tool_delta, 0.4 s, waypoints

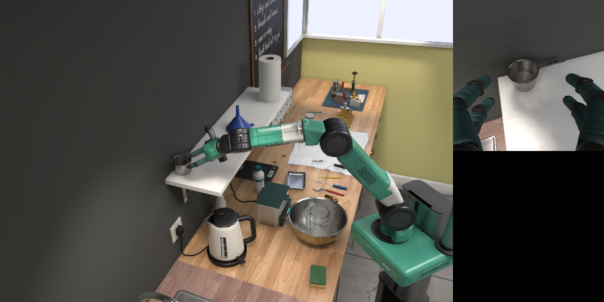R -159 843 1264, -64 54 54, 65 0 76, 106, tips 18 -61 147, 18 61 147, -18 61 146, -18 -61 147. Camera 1390, -4 55 83, 100 6 0

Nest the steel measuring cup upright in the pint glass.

R510487527500501500499t500499499i500500499m500500500r500500500
